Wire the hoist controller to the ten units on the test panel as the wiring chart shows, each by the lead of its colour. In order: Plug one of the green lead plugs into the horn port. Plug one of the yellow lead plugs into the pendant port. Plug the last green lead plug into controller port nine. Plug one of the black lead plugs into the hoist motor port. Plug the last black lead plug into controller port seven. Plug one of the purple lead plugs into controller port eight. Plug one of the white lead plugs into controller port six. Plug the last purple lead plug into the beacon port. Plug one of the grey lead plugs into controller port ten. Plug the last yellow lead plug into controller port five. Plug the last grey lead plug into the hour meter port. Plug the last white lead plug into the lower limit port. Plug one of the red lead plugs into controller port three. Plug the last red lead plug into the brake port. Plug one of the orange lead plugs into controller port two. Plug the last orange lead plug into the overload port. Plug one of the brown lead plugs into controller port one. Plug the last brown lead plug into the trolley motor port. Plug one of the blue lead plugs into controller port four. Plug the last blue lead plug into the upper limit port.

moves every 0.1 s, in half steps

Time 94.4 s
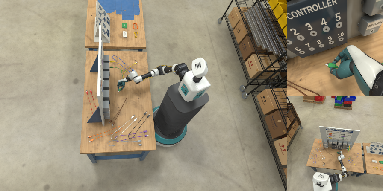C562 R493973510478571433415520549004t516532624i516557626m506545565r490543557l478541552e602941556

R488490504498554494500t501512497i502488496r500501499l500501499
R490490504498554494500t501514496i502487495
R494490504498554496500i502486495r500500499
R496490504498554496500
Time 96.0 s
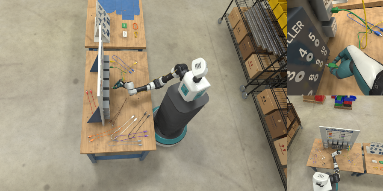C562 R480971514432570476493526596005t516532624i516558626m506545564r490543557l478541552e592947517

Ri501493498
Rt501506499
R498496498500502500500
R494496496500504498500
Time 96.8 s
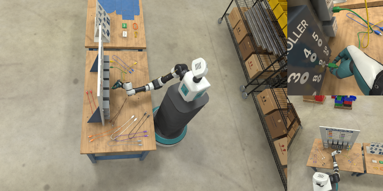C562 R477971513433571479497526597004t516532624i516558626m506544565r490543557l478541552e588945515

R494496498
R494496498
R494496498
R494496498
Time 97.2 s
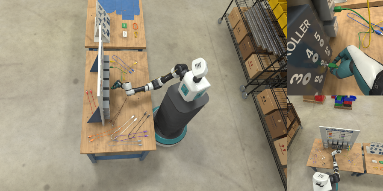C562 R476971513433571479497526597004t515532624i516558626m506544565r490543557l478541552e587944514

R494496498t502507498i501492497r500499501
Rt502508498i501491497r500499500
R498496498t503510497i502489496m500501499r500500499
Rt503511497i502488496l500501499
Rt503512496i502487495
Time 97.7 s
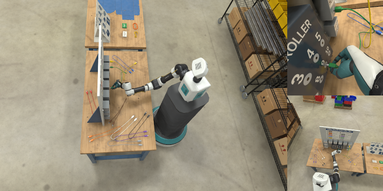C562 R475971513433571479497526597004t515533624i516558626m506545564r490542557l478542551e586943514

Rt504521492i504478491
R498494496t506532485i507467483l501500500
R496494496t505533484i507466481
R494494494
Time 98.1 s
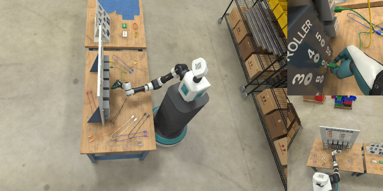C562 R475971513433571479497526597002t515534623i516558626m506545564r490542557l478542551e586943513

R490494492m500500499r500501499
R486494490t506532485i507465481
R484494490
R482494488
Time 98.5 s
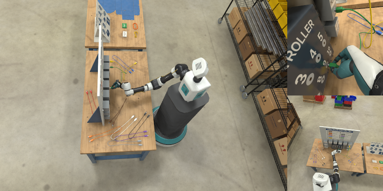C562 R474970513433572480498526597002t514535623i516558626m506545563r490543556l479542551e584942512

R482494488
R484496488
R486494488
R486494488t505531485i508464480
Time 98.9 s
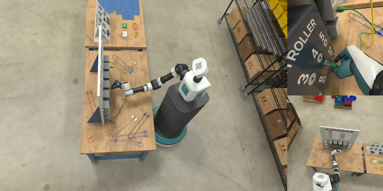C562 R473971512434572480498525597001t514536623i516559626m506545563r490543556l479542551e583941511

R488494490
R496494492
R502496496
R506496498
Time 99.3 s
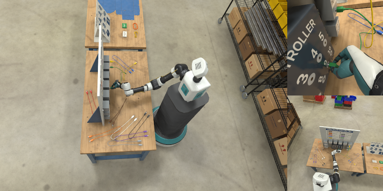C562 R473971512433571479498526597002t515535623i516558626m506545563r490543556l479542551e584942512

R508496498
R508496498
hold
hold
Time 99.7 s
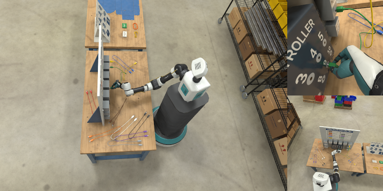C562 R474971512433571479497526597002t516535623i516558626m506545563r490543556l479542551e585943513

R504494500500500500500
Rt502532484
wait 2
Rt502529487i507467483
Rt501514495i503484494
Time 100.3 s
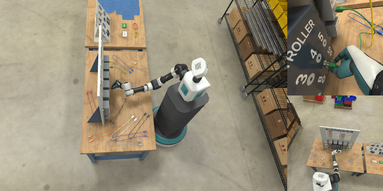C562 R474970513433571479497526597002t515535623i516558626m506545563r490543556l479542551e585943513

Rt500499500i500501500
Rt500498500i500503500
Rt500496500i499504500
Rt500491500i499510499m500500502r500499502l500498502
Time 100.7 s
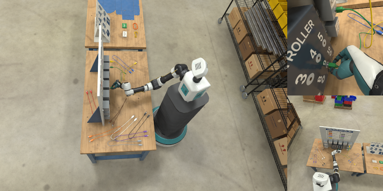C562 R474970513433571479497526597008t516531624i515562626m506545563r490543556l479542551e585943513

Ri499508499m500498507r500498506l500499503
Rt500496500i500505499m500499504r500499504l501497504
Rm500499506r500497504l500499505
Ri500499500m500500505r500498504
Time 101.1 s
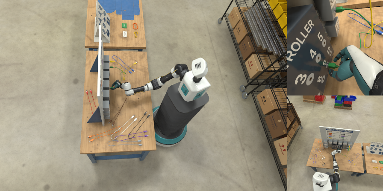C562 R474970513433571479497526597017t516525624i515569625m506544568r490541561l479539556e585943513

Rm500500505l500500503
hold
Rm500500502r500500502l501500502
Rr500501501
Rr500501501
R502496498
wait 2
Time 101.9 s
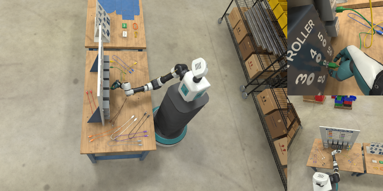C562 R474970513433571479497526597016t516525624i515569625m507543574r490540566l479539560e585943513

R524484501
R548472507
R562468510
R564472510
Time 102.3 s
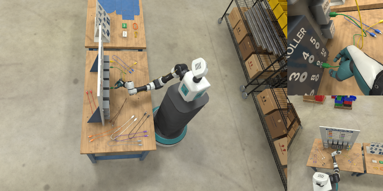C562 R483966514433571479497526597016t516525624i515569625m507543574r490540566l479539560e591946516

R566474510
R564478506502496498500
R550488495514486488500
R532498481526476479500
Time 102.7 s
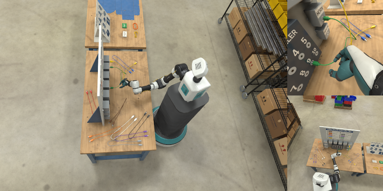C562 R495963514438576479492520598016t516525624i515569625m507543574r490540566l479539560e599950520

R513506472529472473500
R507510468531470471500
R505508468531468471500
R507508470531468471500
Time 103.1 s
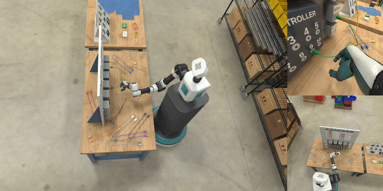C562 R497966508459590487472502596016t516525624i515569625m507543574r490540566l479539560e597949512

R509506470531468469500
R509508470531468469500
R509508470529468471500
R509508470527468471500
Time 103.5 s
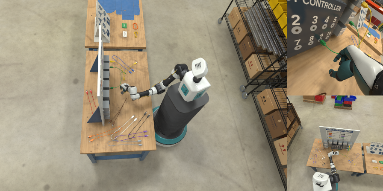C562 R499968503480598499453491588016t516525624i515569625m507543574r490540566l479539560e595947504

R509506472525472473500
R509504474523474477500
R510504480520478482500
R508502484516482484500
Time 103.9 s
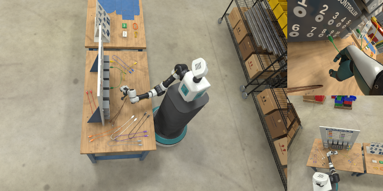C562 R502970498497599515434487574016t516525624i515569625m507543574r490540566l479539560e594946498

R504498490
R504496496504496498500
hold
R502498500500500500500
